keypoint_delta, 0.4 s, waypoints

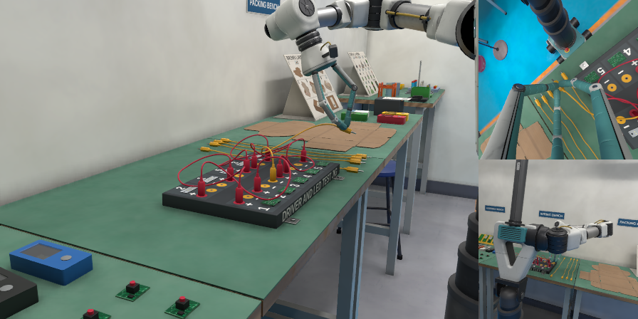R 257 186 1079, 41 90 -14, -89 43 13, 2, tips 0 -4 197, 8 2 198, -9 2 198. Base. Camera 1102, 0 25 97, 100 -1 0

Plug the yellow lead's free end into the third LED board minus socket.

R500476400394532507399512504t500503499i489496496m511496496 B500500500
